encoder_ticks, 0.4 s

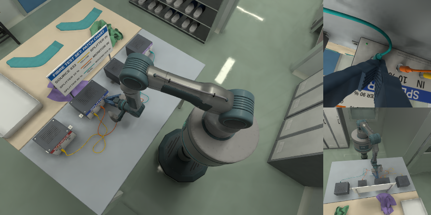R joints -15 75 108 11 -66 0, 667 122 54, 89 5 -44, -6 100 0, 0. Torso joints 397. Base. Camera 202 390 1082, 13 -37 -92, -86 -50 8
1882,2899,3272,2172,1296,2052,0,397,0,0,2048

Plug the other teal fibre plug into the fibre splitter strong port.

1882,2900,3269,2172,1297,2051,15,397,0,0,2048
